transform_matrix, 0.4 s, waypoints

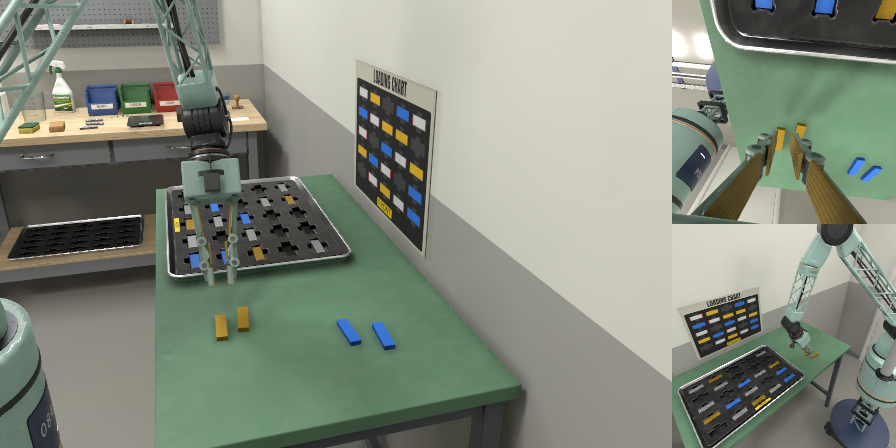R 444 278 82, -2 -51 -86, 100 -4 0, 26. Base. Camera 380 -812 651, 26 88 -39, 96 -28 0
matrix: 0.037 0.999 -0.021 0.444 0.858 -0.043 -0.511 0.278 -0.511 0.001 -0.859 0.082; gripper: 0.026
base: 0.000 0.000 0.000

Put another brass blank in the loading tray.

matrix: 0.051 0.998 -0.031 0.433 0.864 -0.060 -0.500 0.206 -0.501 -0.002 -0.865 0.062
